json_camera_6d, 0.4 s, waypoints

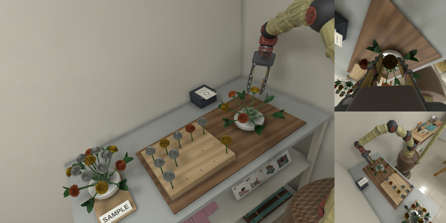R 438 -111 1052, -13 94 32, 94 22 -26, 44. Base. Camera 761, -20 -78 -59
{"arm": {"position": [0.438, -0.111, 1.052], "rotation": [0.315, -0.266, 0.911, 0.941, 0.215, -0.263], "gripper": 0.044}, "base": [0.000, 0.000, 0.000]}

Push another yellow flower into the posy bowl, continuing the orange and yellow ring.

{"arm": {"position": [0.438, -0.110, 1.053], "rotation": [0.315, -0.263, 0.912, 0.940, 0.216, -0.263], "gripper": 0.055}, "base": [0.000, 0.000, 0.000]}
